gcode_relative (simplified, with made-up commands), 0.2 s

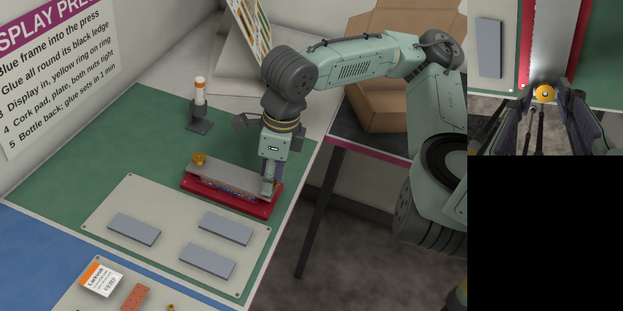R 513 22 63, 0 0 -100, 43 -90 0, 38. Base. Camera 222 516 661, 45 -57 -69, -75 -66 6

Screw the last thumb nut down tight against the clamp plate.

G91 G1 X0.0 Y0.0 Z0.0 A0.1 B0.0 C5.6 S23.7
